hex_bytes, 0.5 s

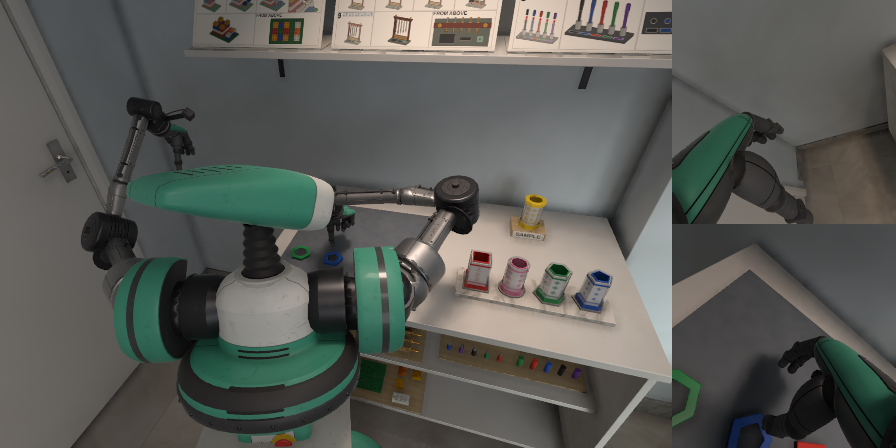R -33 723 932, 0 100 -1, 32 2 95, 63, tips 15 8 125, 24 86 126, 6 86 125, -10 40 66, -21 39 60. L -489 498 1047, 0 100 0, 1 0 -100, 96, tips 15 12 123, 21 -106 124, 4 -106 125, -13 -107 122, -28 -104 102. Base. Camera 784, -3 59 81, 100 5 0

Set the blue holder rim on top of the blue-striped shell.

8028058817ED7EE80155D800800800800800800800800800800800800800800800800800800800800800000800800800800800800800800800800800800800800800800800800
